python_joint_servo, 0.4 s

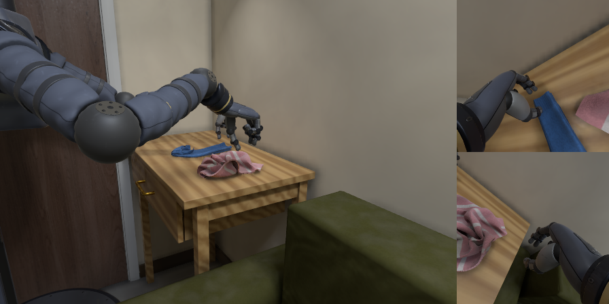R joints 50 52 -51 108 38 -63 42, 609 -237 932, 21 3 -98, 97 14 21, 35, tips 15 22 124, 24 72 125, 6 71 125, -10 40 66, -21 39 60. L joints 55 7 -30 58 11 -78 34, 725 158 860, -8 -2 -100, -97 -22 8, 38, tips 15 -20 125, 24 -73 126, 7 -74 125, -10 -40 66, -21 -39 60. Torso joints 672. Base. Camera 218 -963 1144, 41 87 -28, 91 -42 0
right.servo_j([0.875, 0.912, -0.890, 1.887, 0.671, -1.100, 0.729])
right.gripper.move(0.035)
right.move_thumb(0.015, 0.022, 0.124)
right.move_index(0.024, 0.072, 0.125)
right.move_middle(0.006, 0.071, 0.125)
right.move_ring(-0.010, 0.040, 0.066)
right.move_little(-0.021, 0.039, 0.060)
left.servo_j([0.961, 0.125, -0.528, 1.007, 0.199, -1.368, 0.594])
left.gripper.move(0.038)
left.move_thumb(0.015, -0.020, 0.125)
left.move_index(0.024, -0.073, 0.126)
left.move_middle(0.007, -0.074, 0.125)
left.move_ring(-0.010, -0.040, 0.066)
left.move_little(-0.021, -0.039, 0.060)
torso.move(0.672)
base.move(0.000, 0.000, 0.000)

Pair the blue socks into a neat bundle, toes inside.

right.move_thumb(0.015, 0.021, 0.124)
right.move_index(0.024, 0.071, 0.126)
right.move_ring(-0.010, 0.041, 0.065)
right.move_little(-0.021, 0.039, 0.059)
left.servo_j([0.932, 0.115, -0.538, 0.965, 0.176, -1.300, 0.609])
left.move_thumb(0.015, -0.020, 0.124)
left.move_little(-0.021, -0.039, 0.059)
